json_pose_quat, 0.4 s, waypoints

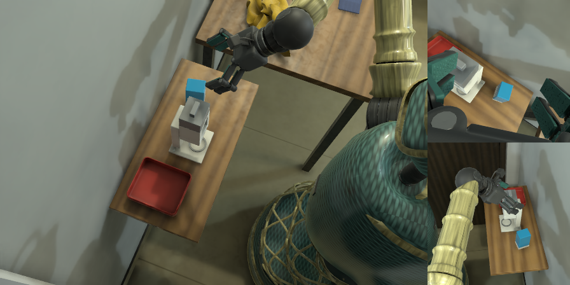R 566 -99 295, 67 23 -71, 34 -94 1, 112. Camera 402 462 1193, 9 -38 -92, -93 -35 5
{"arm": {"position": [0.566, -0.099, 0.295], "rotation": [0.059, -0.909, -0.160, -0.379], "gripper": 0.112}}

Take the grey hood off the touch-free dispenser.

{"arm": {"position": [0.560, -0.029, 0.295], "rotation": [0.006, -0.967, -0.024, -0.253]}}
